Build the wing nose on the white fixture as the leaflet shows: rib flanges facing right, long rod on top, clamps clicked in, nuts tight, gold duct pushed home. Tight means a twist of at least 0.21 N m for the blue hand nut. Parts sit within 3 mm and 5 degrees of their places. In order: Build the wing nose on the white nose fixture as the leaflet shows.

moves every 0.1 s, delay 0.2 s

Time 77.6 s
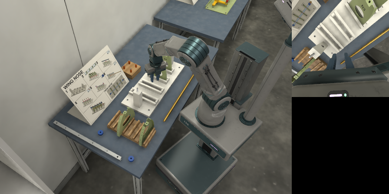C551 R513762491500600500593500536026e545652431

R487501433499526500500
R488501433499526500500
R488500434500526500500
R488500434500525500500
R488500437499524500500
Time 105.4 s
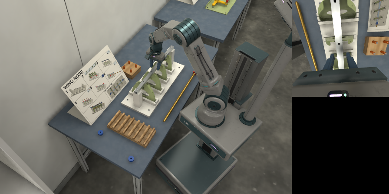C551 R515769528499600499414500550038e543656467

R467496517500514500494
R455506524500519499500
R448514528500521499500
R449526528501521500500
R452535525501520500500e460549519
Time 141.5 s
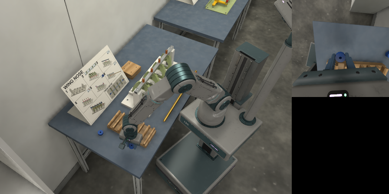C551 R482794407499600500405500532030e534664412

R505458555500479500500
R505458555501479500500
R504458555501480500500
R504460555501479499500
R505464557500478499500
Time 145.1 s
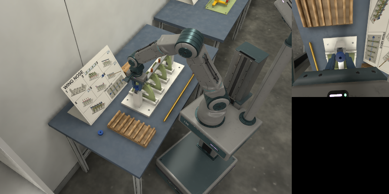C551 R488767483500600500419500558030e543652444

R501501499500561501500e491507480
R501501498500561501500
R501501498500561500500
R501500498500562500500
R501500498500562500500
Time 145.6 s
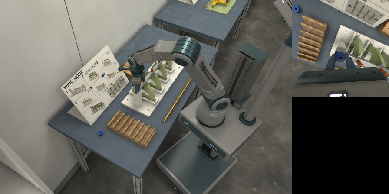C551 R488767483500600500516500599030e539655435

R501500498500561500500e487513476
R501500498500561500500
R500500498500561500500
R500500498500561500500
R500500498500561501500e485520476
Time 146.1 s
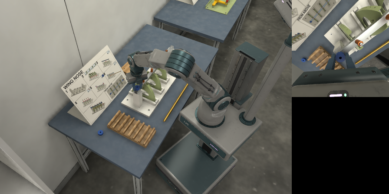C551 R488768483501600500596499529030e533661424

R500500498500562501500
R500500498500562500500
R500500498500561500500
R500500498500558500500e487525480
R500500498501553500512
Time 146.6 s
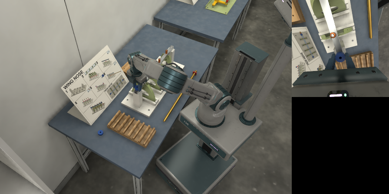C551 R488768483501600499568499427030e526671413

R500500498501533500500
R500500499500509500500
R500500501500480500500
R500500500500458500500
R501499499500445500500e513478514
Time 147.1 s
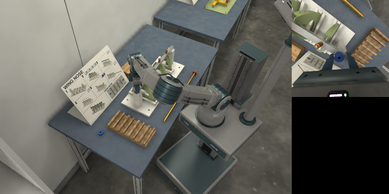C551 R488768482501600500519500402042e521680406

R501499500500441500500
R500499500500440500500
R500499500500440500500e514479520
R501499500500439499500
R500500500500439499500
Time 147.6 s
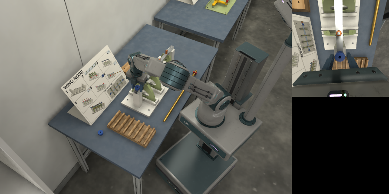C551 R488767482500600500594500465042e528669415

R500499500500440500500
R501499501500440500500
R501500501500439499500e511488520
R500500501500439499500
R499500500500440500500
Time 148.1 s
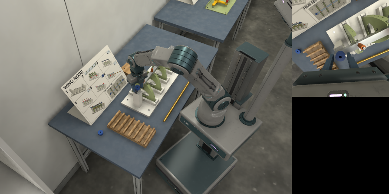C551 R488767482500600500573500569042e535659427

R500499500500440500500
R500499500500440499500
R500500500500440499500e507495515
R500500501500440500500
R500500500499439500500
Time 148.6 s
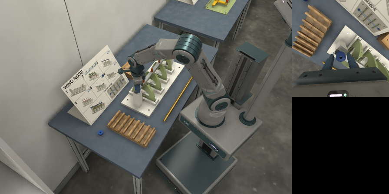C551 R488767482501600501471500596042e541654438

R500499500500439500500
R500499500500440499500
R500499500500440499500
R500500500500440500500
R500500500500442500500e505499509
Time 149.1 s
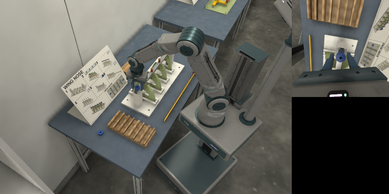C551 R488767482501600500401501516042e545652446

R500500500500448500478
R500500500500468500500
R500500500500488500500
hold
hold
